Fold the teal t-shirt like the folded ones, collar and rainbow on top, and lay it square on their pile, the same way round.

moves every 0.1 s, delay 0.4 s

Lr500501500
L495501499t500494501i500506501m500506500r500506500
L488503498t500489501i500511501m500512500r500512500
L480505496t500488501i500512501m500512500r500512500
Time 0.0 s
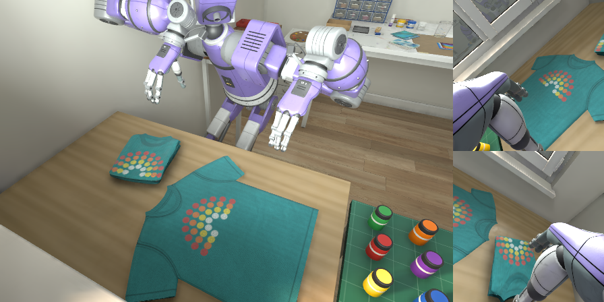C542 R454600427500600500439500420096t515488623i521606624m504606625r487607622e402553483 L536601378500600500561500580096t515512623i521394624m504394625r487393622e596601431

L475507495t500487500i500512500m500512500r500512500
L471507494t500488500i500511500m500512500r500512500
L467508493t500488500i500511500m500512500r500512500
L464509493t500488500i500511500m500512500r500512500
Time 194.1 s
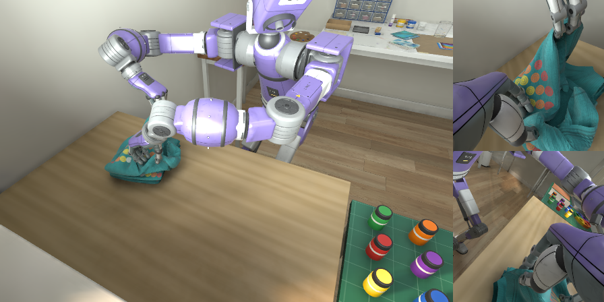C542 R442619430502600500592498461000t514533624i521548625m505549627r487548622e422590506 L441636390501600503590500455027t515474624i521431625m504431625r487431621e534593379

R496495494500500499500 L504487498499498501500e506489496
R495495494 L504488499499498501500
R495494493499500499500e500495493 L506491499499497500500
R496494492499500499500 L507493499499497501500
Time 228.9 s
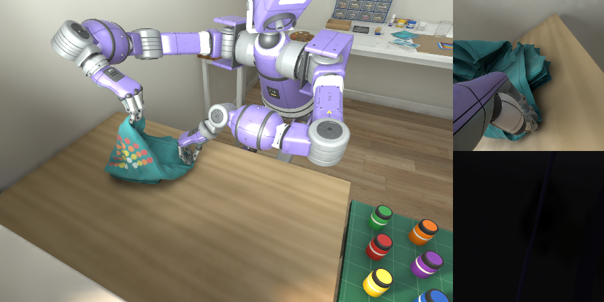C542 R437599395508600497592491461000t514533624i521548625m505549627r487548622e432578467 L468652408494600496599506488000t515462626i522450626m503453624r487453622e560603369

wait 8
L501498501
R501501499 L501494502499500501500
L500491502
L499489503499500501500
R501500499501500501500 L499487504498500502500
R502501499 L499486504498500502500
R502501498 L498486504498499502500
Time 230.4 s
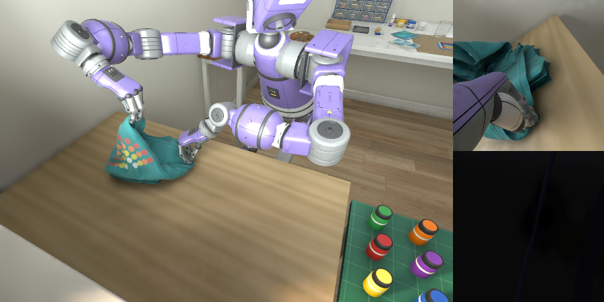C542 R438599395508600497592491461000t514533624i521548625m505549627r487548622e432578467 L468651409493600495599506487000t513451623i522452625m503455623r487453622e560602369

R501501498 L497486505498499502500
R501501498500500501500 L496485505498500502500
R502501499 L495484505498500502500
R502501498 L494484506498500503500
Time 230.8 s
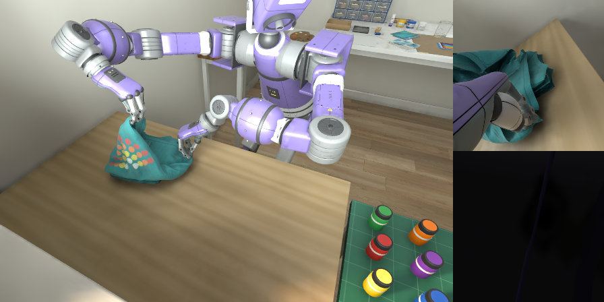C542 R438599394507600498592492461000t514533624i521548625m505549627r487548622e432577466 L468646410491599493599508487000t513451623i522452625m503455623r487453622e560600369

R502501498500500501500 L492484507498500503500
R502501498 L491485507498500503500e488490503
R502501498 L491486507498499503500
R502501498501500501500 L491489508498499503500
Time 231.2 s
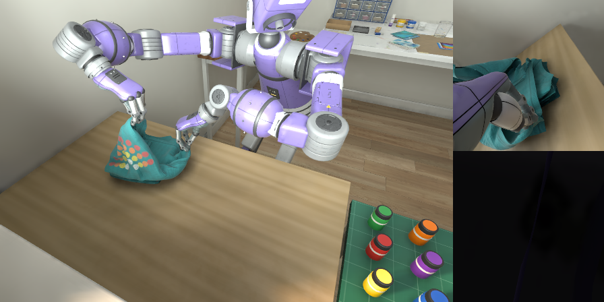C542 R439600394506600498592493461000t514533624i521548625m505549627r487548622e432578466 L466638412487599489599511488000t513451623i522452625m503455623r487453622e556597369

L490492508498500503500
R501501499 L490495507497500504500
R501502498 L489496507497499504500
L489498506498499504500
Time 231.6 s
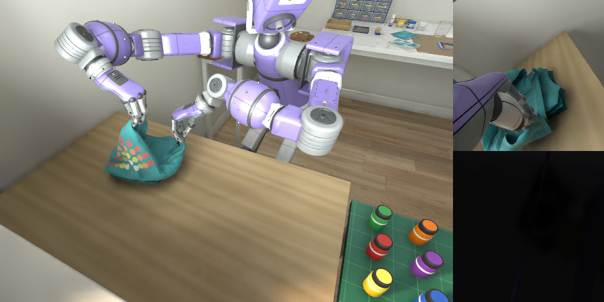C542 R439600393506600498592494461000t514533624i521548625m505549627r487548622e433578465 L462633415484598487598515488000t513451623i522452625m503455623r487453622e553594370

R501501499500500501500 L488499504498500503500t502506502i499498501m501495502r500496500
R501501499 L489499504498500503500
R501500499 L490499504498499503500
R501500499 L491500503499499503500t501499499i499505498m500497501
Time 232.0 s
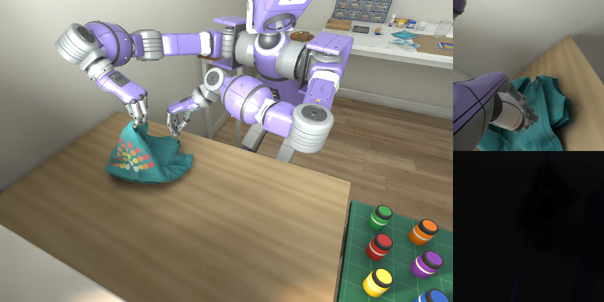C542 R440601392505600499592495461000t514533624i521548625m505549627r487548622e433578464 L458630418479596483597519488000t513451623i522452625m503455623r487453622e548593372

R501501499 L493500502499500502500i500505498
L496500501t500502500i500503499m499496502
L499500501500500501500t500502500
Lm499496502
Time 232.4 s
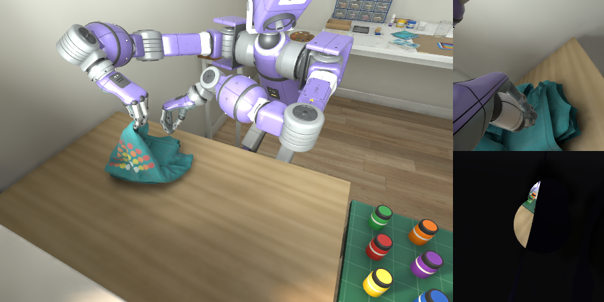C542 R440601392504600499592496461000t514533624i521548625m505549627r487548622e433578464 L453629419474595480596524488000t514453623i522447626m504454624r487449622e543594374

Lm499496502
Lt499502500
Li500502500m499496502
Lt500502499
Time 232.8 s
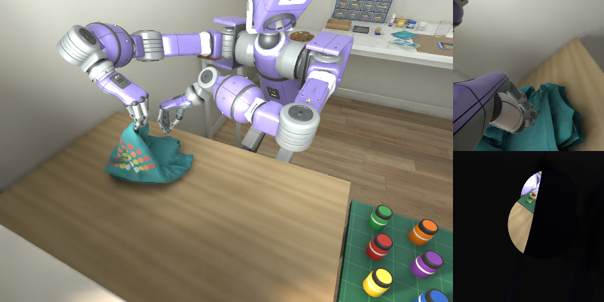C542 R441602391504600499592496461000t514533624i521548625m505549627r487548622e433578464 L450629420473594479596525488000t514453623i522447626m504453624r487449622e542595375

Lm498495502
L503500498501500499500t500509501i501492502m498489503r500494500
L506500495502501498500t500519502i502484502m498481503r500486501
L509500494502501497500t500524501i501478501m499480501r499484500e510493495
L510500493502500496500m500484500r499485500
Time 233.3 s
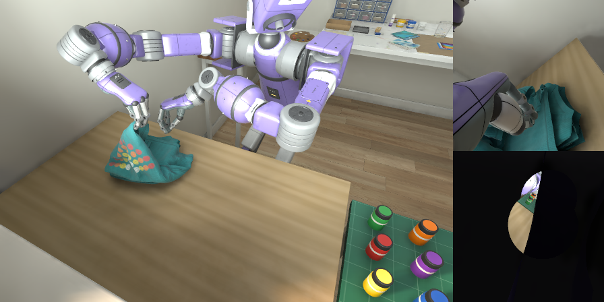C542 R441602391504600499592496461000t514533624i521548625m505549627r487548622e433578464 L451629420472594479596526488000t514454622i523448626m503453624r487449622e542595375

L511501493503501496500t500510500i499491498m500490500r500491499
R500500500 L511502491503501496500t501503500i498496498m501496499
L512502491503501495500t501500501i498499499m502499500r501498500
L512502491503500495500i499500499m502501499
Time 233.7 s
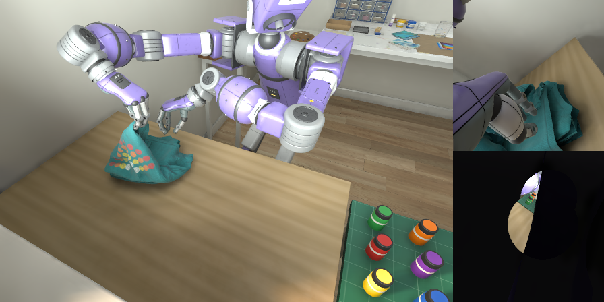C542 R441601391504600499592496461000t514533624i521548625m505549627r487548622e433578464 L454629418475595481597523488027t514475623i524433629m501432627r487435622e546593373

L512503491503500495500
L512504491503501495500t501499500
L511505490503501495500
L510506491503500495500i499501500m501501500
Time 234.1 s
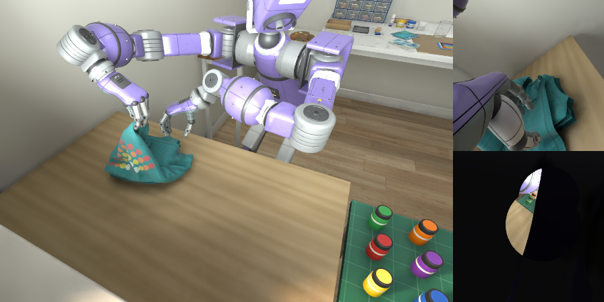C542 R441601391504600499592496461000t514533624i521548625m505549627r487548622e433578464 L459630415481597486598517488039t514480624i522427626m502426626r487428622e551593371

L509508491503500495500
L508510492502500496500
L507511493502500496500t500499501
L506512494502500496500
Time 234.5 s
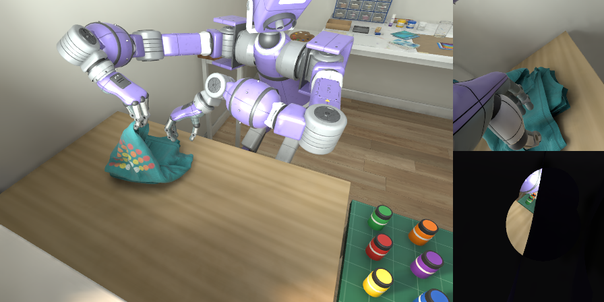C542 R441601391504600499592496461000t514533624i521548625m505549627r487548622e433578464 L464632411487599490599511488037t515479624i522427626m503427626r488428622e555593370

L506513494501500496500
L505512495501500497500
L503509495501500498500
L502507496501500498500e502499499
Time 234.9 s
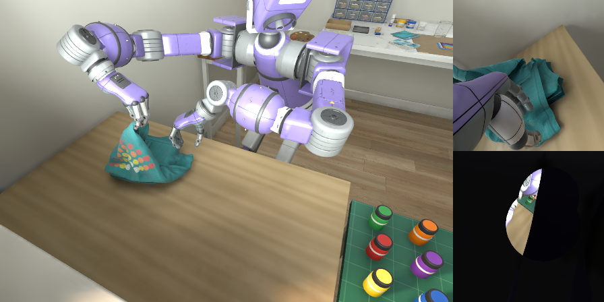C542 R441601391504600499592496461000t514533624i521548625m505549627r487548622e433578464 L468636408495600494599505488036t515479624i521428626m504428626r488428622e559594369

hold
L501502500
hold
hold
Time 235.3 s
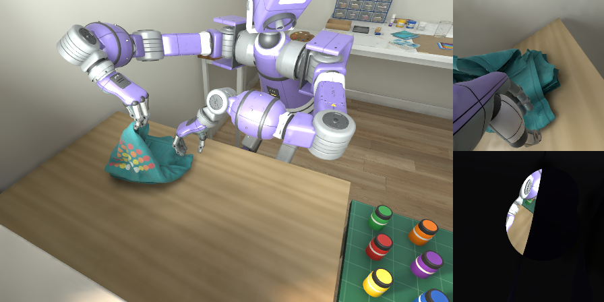C542 R441601391504600499592496461000t514533624i521548625m505549627r487548622e433578464 L470641406499600496599501488035t515478625i521428626m504428626r488428622e561596368

hold
L499501501
L498503502
L498506502
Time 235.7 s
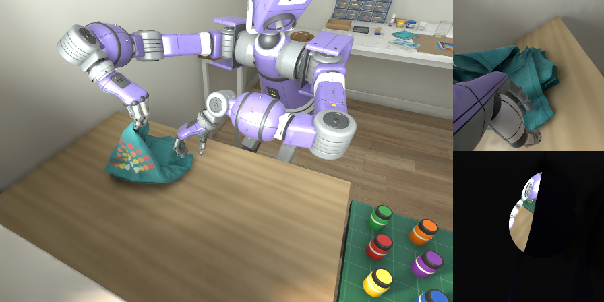C542 R441601391504600499592496461000t514533624i521548625m505549627r487548622e433578464 L470642405500600496599500488035t515478625i521428626m504428626r488428622e561596368

L498507502
L498508503
L497508503
L497508503
L497508503
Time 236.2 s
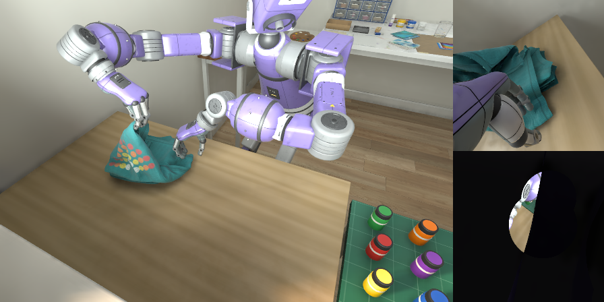C542 R441601391504600499592496461000t514533624i521548625m505549627r487548622e433578464 L470644406500600496599500488035t515478625i521428626m504428626r488428622e560597369

L498508503
L498508503
L498506502
L499505501
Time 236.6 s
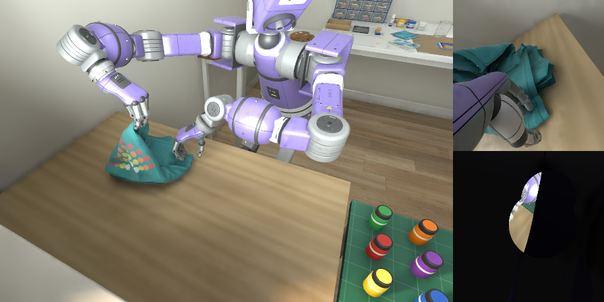C542 R441601391504600499592496461000t514533624i521548625m505549627r487548622e433578464 L468647407500600496599500488035t515478625i521428626m504428626r488428622e559599369

hold
hold
hold
hold
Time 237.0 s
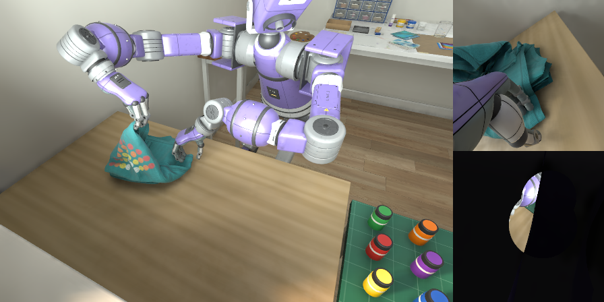C542 R441601391504600499592496461000t514533624i521548625m505549627r487548622e433578464 L467650408500600496599500488035t515478625i521428626m504428626r488428622e557601370

L500501500
L500502500
L500503500
L499503500
L499504500
L500504500
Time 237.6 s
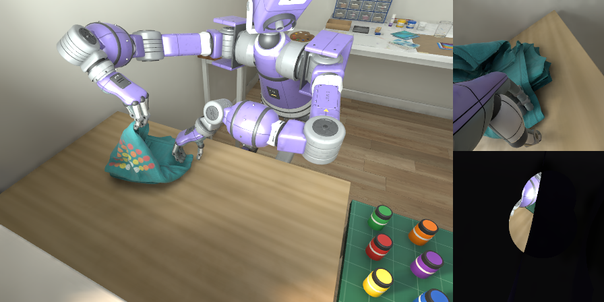C542 R441601391504600499592496461000t514533624i521548625m505549627r487548622e433578464 L468651408500600496599500488035t515478625i521428626m504428626r488428622e557601370

L501504500
Lm500499500
hold
Li501499500
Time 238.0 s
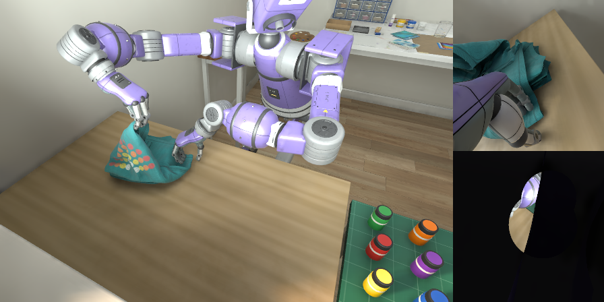C542 R441601391504600499592496461000t514533624i521548625m505549627r487548622e433578464 L467652408499600496599500488034t515478625i521429626m504429625r488428622e557602370

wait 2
L500503500t500493499i500505500m500505500r500506500
L499503500
Li500505500m500505500r500506500
L499503500t500496500i500505500m500505500r500506500
L499503500i500505500m500505500r500506500
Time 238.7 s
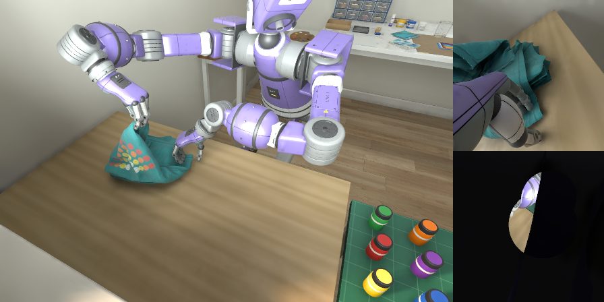C542 R441601391504600499592496461000t514533624i521548625m505549627r487548622e433578464 L467652408499600496599501488035t515478625i521428625m504428625r488428622e558602370

L499503500t500497500i500505500m500505500r500506500
L499503500t500497500i500506500m500505500r500506500
L499504500t500496500i500506500m500505500r500506500
L499504500t500496500i500506500m500505500r500506499
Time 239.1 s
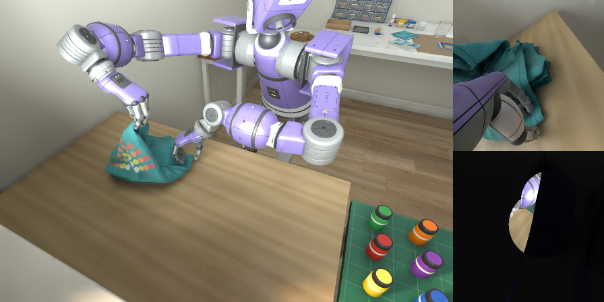C542 R441601391504600499592496461000t514533624i521548625m505549627r487548622e433578464 L466652409499600496599501488021t515471624i521433625m504435625r488436622e557602370

Lt500496500i500506500m500505500r500506499
L500503500t500496500i500506500m500505500r500506500
L500504500t500496500i500506500m500505500
L500504500t500496500i500507500m500505500r500505500
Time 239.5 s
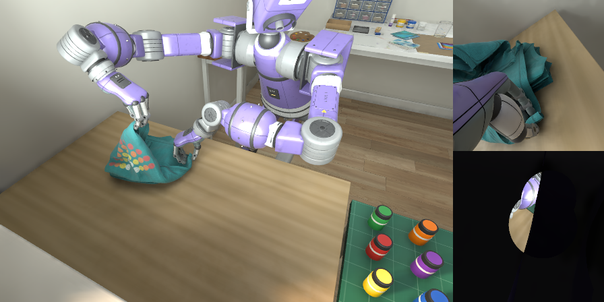C542 R441601392504600499592496461000t514533624i521548625m505549627r487548622e433578464 L465652409499600496599501488010t515466624i521440626m504442625r487444622e556602370

Lt500495500i500507499m500506500
Lt500495500i500507498m500506499
L501503500t499493500i500503499
Lt500491497i499507498
